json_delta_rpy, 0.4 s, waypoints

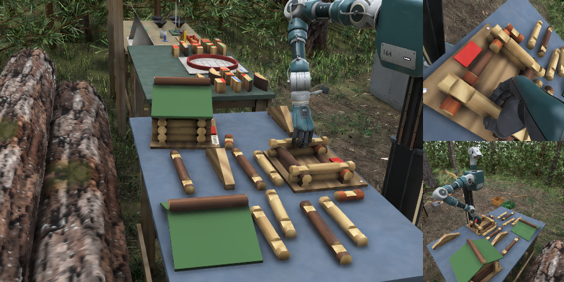R 201 -264 71, -6 -30 -95, 24 92 -31, 28, tips 15 25 124, 21 68 125, 4 68 125, -12 67 122, -28 66 109. Base. Camera 1328 998 789, -46 -79 -41, -87 49 4

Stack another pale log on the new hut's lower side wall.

{"arm": {"position": {"x": -0.3, "y": 0.5, "z": -7.0}, "grip": 0.14, "thumb": {"thumb_x": 0.0, "thumb_y": 10.0, "thumb_z": -2.0}, "index": {"index_x": -0.1, "index_y": -5.0, "index_z": -0.9}, "middle": {"middle_x": 0.0, "middle_y": -3.0, "middle_z": -1.0}, "ring": {"ring_x": 0.0, "ring_y": -1.9, "ring_z": 0.0}, "little": {"little_x": 0.0, "little_y": -0.1, "little_z": 0.0}}}
